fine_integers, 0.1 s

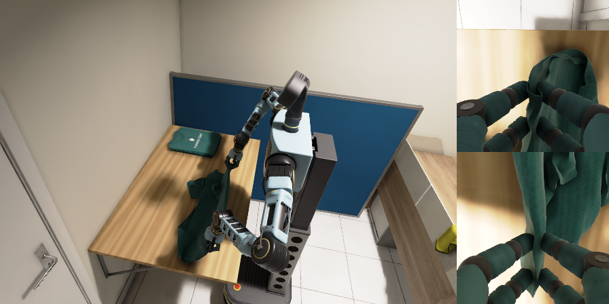R 308 -280 134, 22 0 -98, 98 0 22, 0, tips 18 -5 132, 19 11 133, -19 10 133, -19 -7 133. L 306 298 147, 22 0 -98, 98 0 22, 0, tips 19 8 131, 19 -8 132, -19 -9 132, -19 7 132. Base. Camera 179 992 1259, 9 -78 -62, -98 -18 8
30775,-27998,13387,21031,21043,2313,0,1824,-479,13248,1857,1141,13251,-1857,995,13274,-1857,-700,13308,30585,29788,14735,21041,21053,2403,1,1860,809,13092,1857,-812,13200,-1857,-878,13235,-1857,736,13231,0,0,0

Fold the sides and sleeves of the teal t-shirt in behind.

33292,-28041,17308,20902,20914,2587,0,1836,2863,10866,1857,-3420,9574,-1857,-3480,9485,-1857,3761,9325,32889,29807,18565,20879,20904,2640,0,1853,-2185,11095,1857,3577,9504,-1857,3560,9453,-1857,-3465,9534,-4,-9,-1
